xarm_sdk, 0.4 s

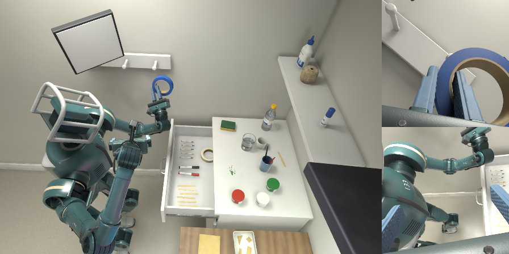R 314 -83 1421, -21 77 -60, 97 22 -6, 110. L 329 404 1250, -28 80 53, 88 -1 47, 20. Camera 534 -665 2179, 0 66 -76, 100 3 3
right.set_servo_cartesian([314.0, -83.4, 1420.9, -174.8, -52.7, 98.6])
right.set_gripper_position(850)
left.set_servo_cartesian([329.4, 403.9, 1250.3, 41.8, -44.6, -122.5])
left.set_gripper_position(158)

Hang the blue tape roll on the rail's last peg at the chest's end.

right.set_servo_cartesian([314.1, -83.4, 1420.7, -174.7, -52.7, 98.6])
left.set_servo_cartesian([280.4, 444.2, 1276.1, 46.3, -37.0, -117.9])
left.set_gripper_position(0)
